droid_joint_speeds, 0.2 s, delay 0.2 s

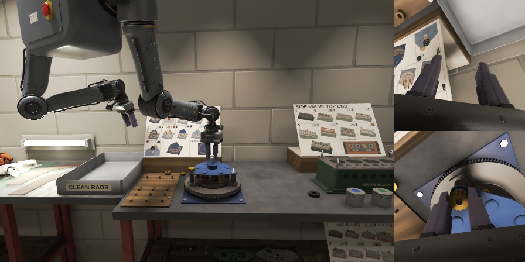R joints 13 -8 -3 72 58 -82 117, 471 -236 114, 0 0 -100, 16 -99 0, 27. L joints -17 11 -20 128 36 -89 -21, 366 198 259, 32 -5 -95, 14 99 0, 52. Torso joints 672. Base. Camera -397 -722 419, 82 54 -18, 55 -84 -2

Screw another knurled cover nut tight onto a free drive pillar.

[0.03, -0.04, 0.06, -0.03, 0.06, 0.05, 0.11, 0.56, 0.01, 0.00, 0.01, 0.00, 0.00, 0.00, -0.01, 0.44, 0.000, 0.000, 0.000, 0.00]
